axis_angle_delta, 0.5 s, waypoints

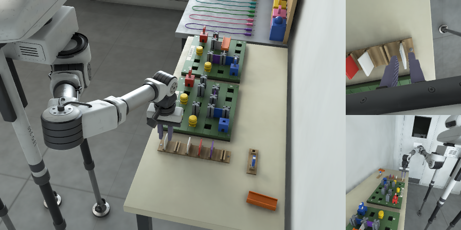R 544 -14 878, 0 -1 -100, -100 1 0, 20. Base. Camera 760 -872 1807, -16 71 -69, 98 22 0

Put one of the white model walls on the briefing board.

position: 0.0 0.1 -2.1; rotation: 0.47 -0.68 -0.56 0.1
base: 0.1 0.0 0.0
